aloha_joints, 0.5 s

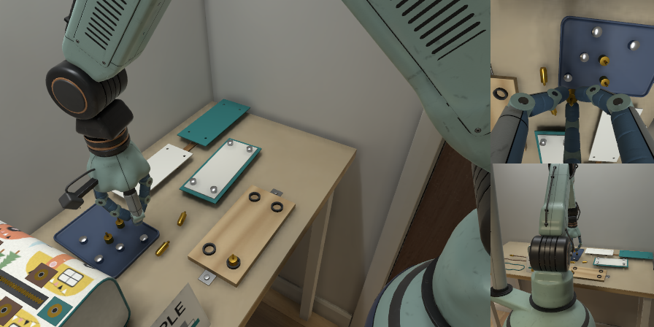R joints -22 32 102 -5 39 39, 452 186 73, 0 0 -100, 97 -24 0, 10, tips 0 -13 146, 11 6 146, -12 7 147. Torso joints 279. Base. Camera 12 346 540, 54 -54 -65, -72 -69 -3
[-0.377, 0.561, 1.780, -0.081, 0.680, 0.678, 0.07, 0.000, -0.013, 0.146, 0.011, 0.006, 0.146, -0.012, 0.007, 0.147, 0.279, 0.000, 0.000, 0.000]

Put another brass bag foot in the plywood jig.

[-0.344, 0.370, 2.164, -0.102, 0.491, 0.386, 0.00, 0.000, -0.002, 0.141, -0.002, -0.001, 0.139, 0.002, -0.002, 0.138, 0.279, 0.000, 0.000, 0.000]
